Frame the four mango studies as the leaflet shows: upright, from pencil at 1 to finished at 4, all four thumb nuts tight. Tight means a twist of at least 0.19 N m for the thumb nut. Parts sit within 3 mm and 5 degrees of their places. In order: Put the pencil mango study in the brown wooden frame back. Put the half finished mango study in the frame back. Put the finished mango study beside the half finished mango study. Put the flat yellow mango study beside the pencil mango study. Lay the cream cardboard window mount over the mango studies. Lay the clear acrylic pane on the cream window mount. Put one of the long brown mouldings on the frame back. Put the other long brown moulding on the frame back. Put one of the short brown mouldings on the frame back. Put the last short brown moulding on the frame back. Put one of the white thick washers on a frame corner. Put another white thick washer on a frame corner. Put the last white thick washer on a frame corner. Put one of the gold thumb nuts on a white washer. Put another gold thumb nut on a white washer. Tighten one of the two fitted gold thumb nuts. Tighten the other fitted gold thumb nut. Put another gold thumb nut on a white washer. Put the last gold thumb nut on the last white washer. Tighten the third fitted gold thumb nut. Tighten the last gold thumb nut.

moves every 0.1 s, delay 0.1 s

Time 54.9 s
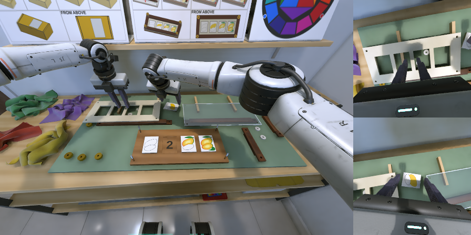C546 R495602376515587548596500471084e547537301 L435602366500599514600500502032e401528290 E500546

R500518500
R501518500
R501513500
R500508500
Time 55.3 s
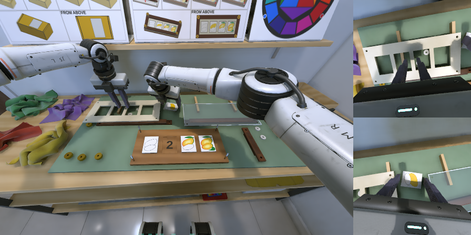C546 R495608376515587548596500471084e546540301 L435602366500599514600500502032e401528290 E500546

R500504500
R500501500500501500500
R500500500
R499500500500500500493
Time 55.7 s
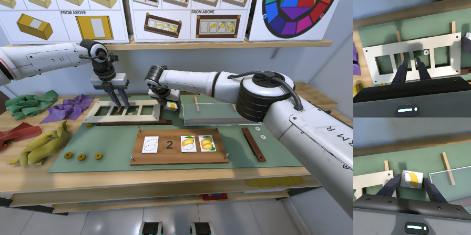C546 R496611376515587548595500470084e546541301 L435602366500599514600500502032e401528290 E500546

hold
hold
hold
hold
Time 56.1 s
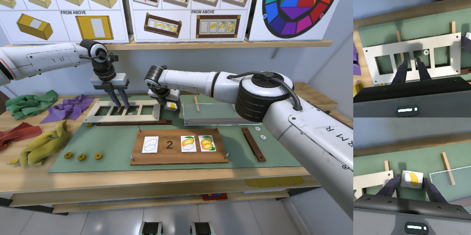C546 R495611376515587548595500470077e546541301 L435602366500599514600500502032e401528290 E500546

R500500499500500500493
hold
R500500500500500500493
hold
R500500500500500500493
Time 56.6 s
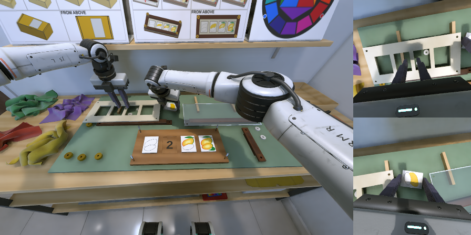C546 R495611376515587548595500470074e546541301 L435602366500599514600500502032e401528290 E500546

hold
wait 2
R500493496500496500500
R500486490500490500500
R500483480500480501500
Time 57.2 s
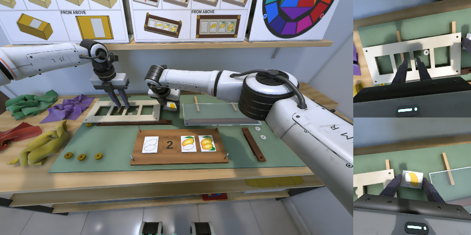C546 R495609375513586549597500474074e548540302 L435602366500599514600500502032e401528290 E500546

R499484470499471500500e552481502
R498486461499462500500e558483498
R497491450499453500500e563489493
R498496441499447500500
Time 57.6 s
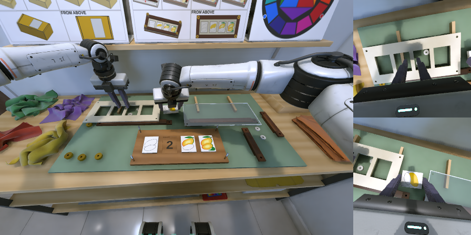C546 R495602361489586549597500522075e568533303 L435602366500599514600500502032e401528291 E500546

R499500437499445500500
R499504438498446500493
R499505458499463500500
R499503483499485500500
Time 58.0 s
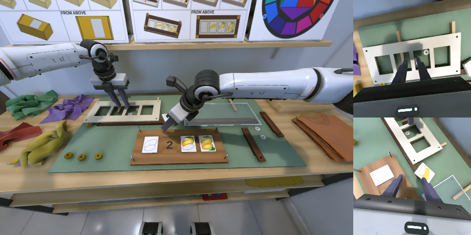C546 R494602335458586528554499584067e593534297 L435602366500599514600500502032e401528291 E500546

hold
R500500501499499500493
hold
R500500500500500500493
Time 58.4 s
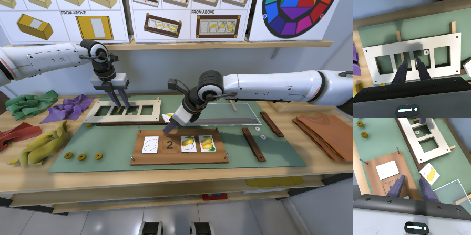C546 R494603333456587524548500588053e595535296 L435602366500599514600500502032e401528291 E500546

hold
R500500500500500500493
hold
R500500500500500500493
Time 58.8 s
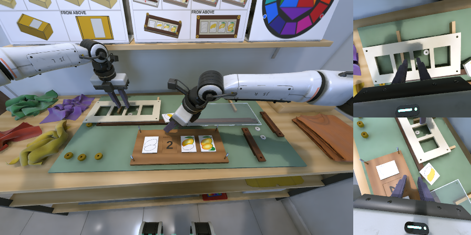C546 R494603333456587524548500588039e595535296 L435602366500599514600500502032e401528291 E500546

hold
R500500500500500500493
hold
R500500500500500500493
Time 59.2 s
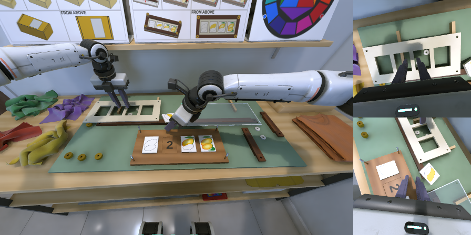C546 R494603333456587524548500588025e595535296 L435602366500599514600500502032e401528291 E500546

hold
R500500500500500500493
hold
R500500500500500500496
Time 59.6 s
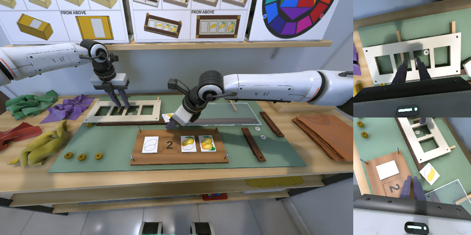C546 R494603333456587524548500588011e595535296 L435602366500599514600500502032e401528291 E500546

hold
R500500501500502500540
R501500504498508498540
R502500507496517495540
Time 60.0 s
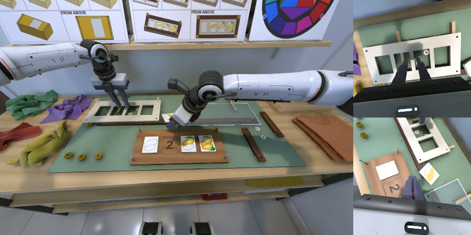C546 R494603334457587525551500586003e595535296 L435602366500599514600500502032e401528291 E500546

R504500511493529492540
R505500514491538491533
R505500514489542491500
R505499514487543493500
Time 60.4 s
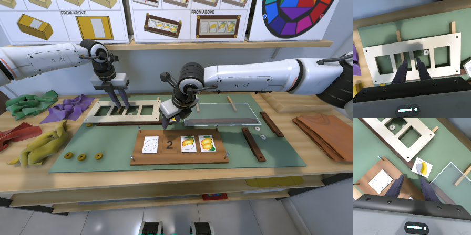C546 R496603338480594529584501554064e584531300 L435602366500599514600500502032e401528291 E500546

R504499512486543495500
R503499511486544497500
R501499511486544500500
R499499511486544503500
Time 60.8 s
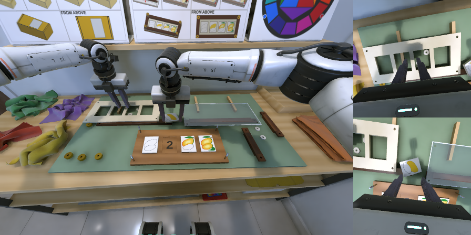C546 R497602344501599513600501491064e566530302 L435602366500599514600500502032e401528291 E500546

R498499512487543506500
R498499512488542507500
R497499511490538508500
R496499510493532508500
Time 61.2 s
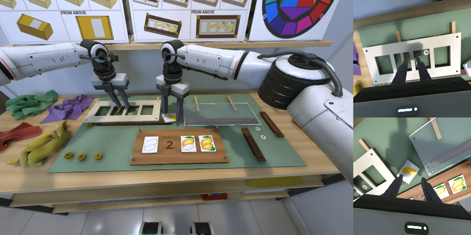C546 R496602348494600493574500433064e557534303 L435602366500599514600500502032e401528290 E500546

R498499510495526507500
R498499508496521506500
R498499505498514504500
R499499503499508502500
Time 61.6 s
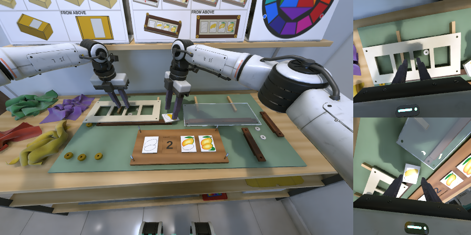C546 R495601352481598490545500410064e559536303 L435602366500599514600500502032e401528290 E500546

R499500502500504501500
hold
R500500500
hold
hold
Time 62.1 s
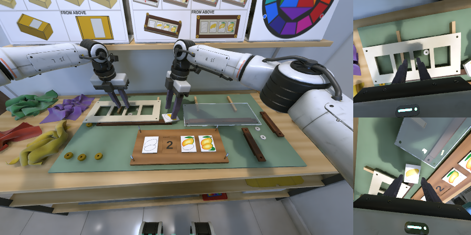C546 R495601353479597491540500408064e560537303 L435602366500599514600500502032e401528290 E500546

R500501500
R500506500
R500512501
R501516501
R501517501
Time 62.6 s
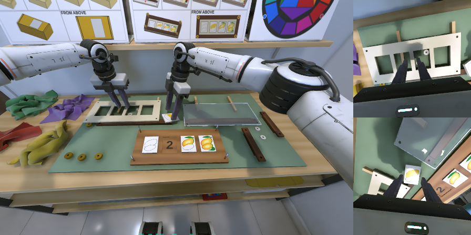C546 R495604353479597491540500408064e560538303 L435602366500599514600500502032e401528291 E500546

R500514501
R500509500
hold
hold
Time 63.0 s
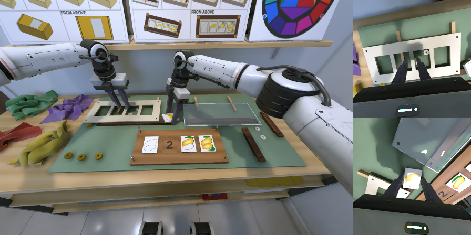C546 R495610353479597491540500408064e560541303 L435602366500599514600500502032e401528290 E500546

hold
R500500500500500500493
hold
hold
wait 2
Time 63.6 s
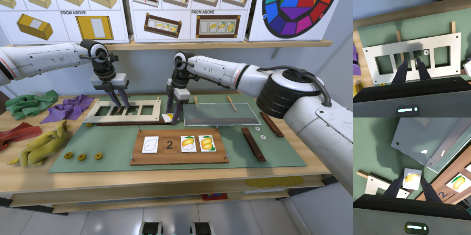C546 R495610353479597491540501408058e560541303 L435602366500599514600500502032e401528291 E500546

R500500500500500500493
hold
R499500500500500500493
hold
R500500500
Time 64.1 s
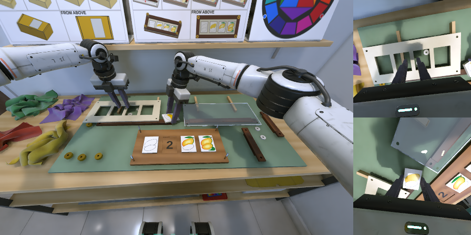C546 R495610353479597491540500408057e560541303 L435602366500599514600500502032e401528290 E500546

hold
hold
R500496497500497500500
R500491491500492499500
R501487477502480497500
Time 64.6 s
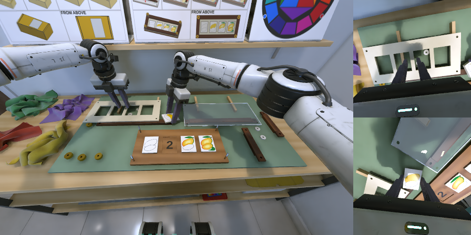C546 R495609352479597491543500410057e560541303 L435602366500599514600500502032e401528290 E500546

R501486463504468495500e512482499
R501491453505460494500
R501497450506456494500
R501502453506458495500
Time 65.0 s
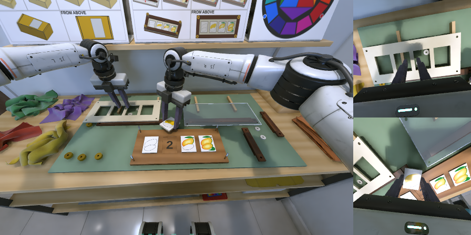C546 R495604335492599491581501441057e565534303 L435602366500599514600500502032e401528291 E500546

R500505459506462496500
R499506467505469498500
R499505474503477499500
R500504483502485499500
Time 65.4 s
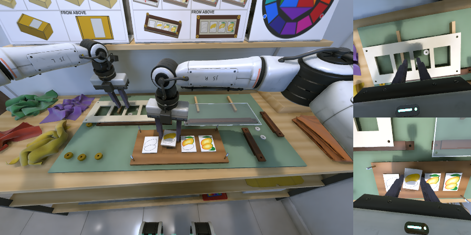C546 R495606319500600498600500490057e568532302 L435602366500599514600500502032e401528291 E500546

R500502490501491500500
R500501495500495500500
hold
R500500500500500500500
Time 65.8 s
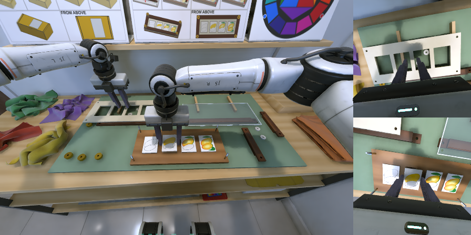C546 R495607315500600500600500503057e569531302 L435602366500599514600500502032e401528291 E500546

hold
R500500500
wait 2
R500502501502500499500
R500504503504500498500
R500505502503500498500
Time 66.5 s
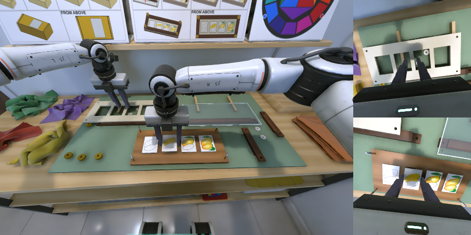C546 R495607315501600501600499502057e568531302 L435602366500599514600500502032e401528290 E500546

R499504500
R499503499
R498502498
R499503498498500501500
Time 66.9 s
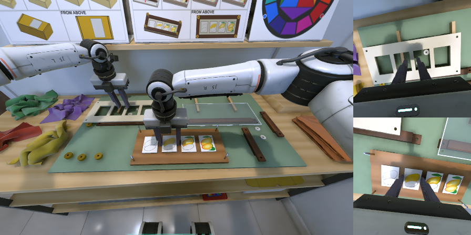C546 R495609316502600504600497502057e567531302 L435602366500599514600500502032e401528291 E500546

R499504498497500503500
hold
R499504498498500501500
hold
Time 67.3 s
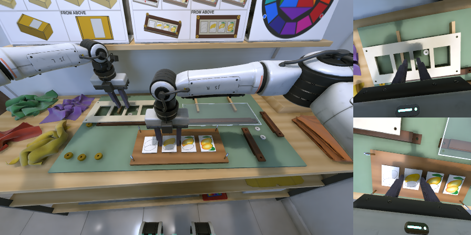C546 R495609316500600502600500502057e569532302 L435602366500599514600500502032e401528291 E500546

hold
R498503498
R497502498
hold
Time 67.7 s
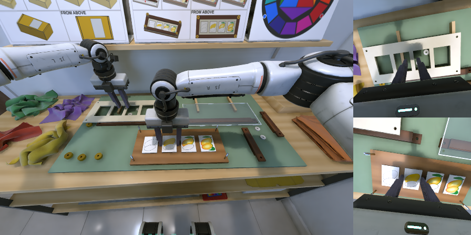C546 R495609316500600502600500502057e569532303 L435602366500599514600500502032e401528291 E500546

R498502497
R499503497
R500503497
R500502498
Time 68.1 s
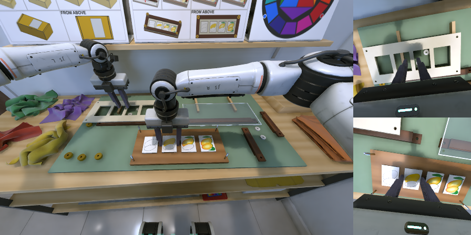C546 R495609316499600502600501502057e569532302 L435602366500599514600500502032e401528291 E500546

R500502499
R499502500
hold
R498502500
R497502499
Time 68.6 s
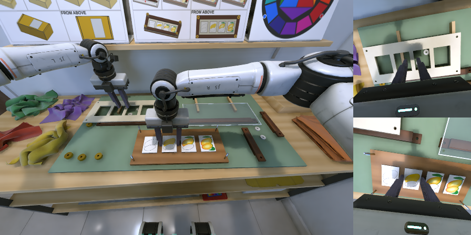C546 R495609316499600501600501502057e569533303 L435602366500599514600500502032e401528291 E500546

R498503499
R499503499
hold
hold
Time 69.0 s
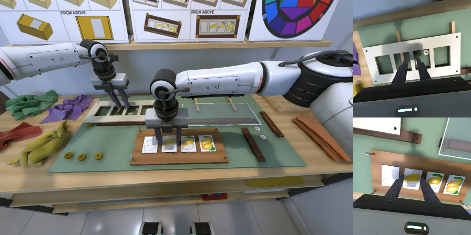C546 R495609316500600501600500502057e569533303 L435602366500599514600500502032e401528291 E500546

R499500499
R499498499
R499495499
R499493499
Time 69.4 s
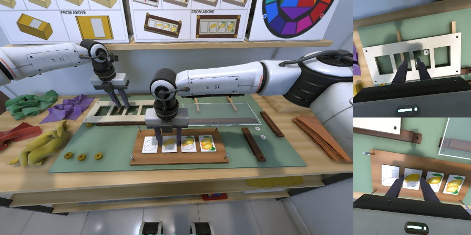C546 R495609315500600501600500502057e569532302 L435602366500599514600500502032e401528290 E500546

R499495500
hold
hold
hold
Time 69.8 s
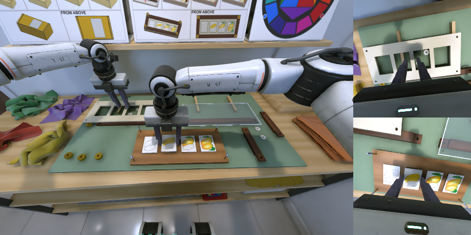C546 R495607315499600501600501502057e569532302 L435602366500599514600500502032e401528290 E500546

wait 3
R502503500499500498500
R503505501499500496500
R501505501
R500504500
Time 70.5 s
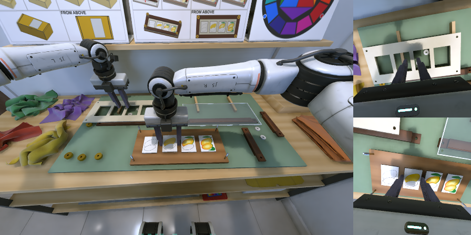C546 R496609316503600500600497502057e567532302 L435602366500599514600500502032e401528290 E500546

R499502499
R499502498
R499504498498500501500
R499505498496499503500
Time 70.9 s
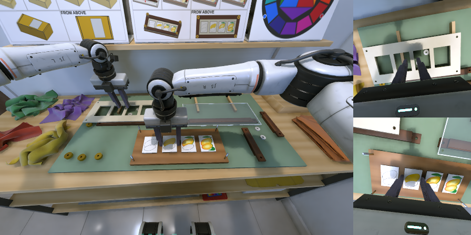C546 R495609316503600501600497502057e567532303 L435602366500599514600500502032e401528291 E500546

hold
hold
R500502499500500500500
hold
L500501500
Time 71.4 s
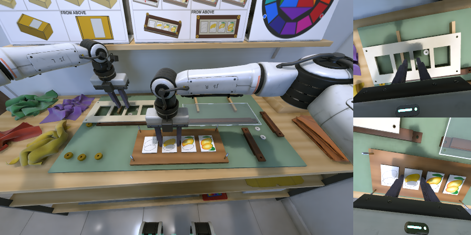C546 R495610315500600497600500503057e569534303 L435602366500599514600500502032e401528291 E500546

L500506499
L500512499
L500514499
L501511500
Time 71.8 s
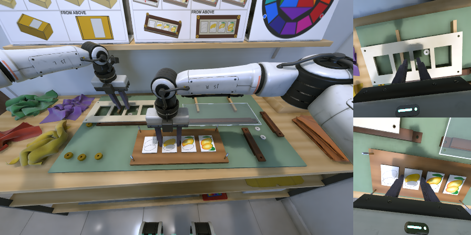C546 R495610315500600497600500502057e569534303 L435605366500599514600500502032e401529291 E500546

L500506500
hold
hold
L500500500500500500493
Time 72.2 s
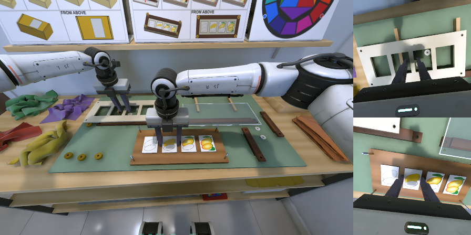C546 R495610315500600497600500502057e569534303 L436608366500599514600500502032e401531291 E500546

hold
hold
hold
L500500500500500500493
hold
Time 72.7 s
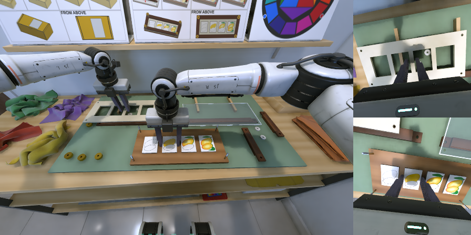C546 R495610315500600497600500502057e569534303 L436608366500599514600500502025e401531291 E500546

L500500500500500500493
hold
L500500500500500500494
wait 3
R500502499500500500515
R500502499500500500510
hold
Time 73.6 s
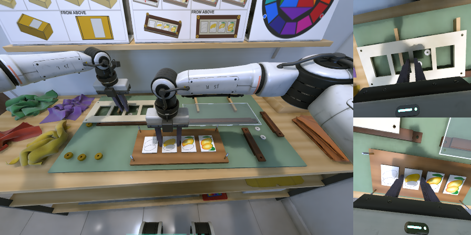C546 R495610315499600498600501502057e569534303 L436608366500599514600500502015e401531291 E500546

hold
hold
hold
R500500500
R500497500
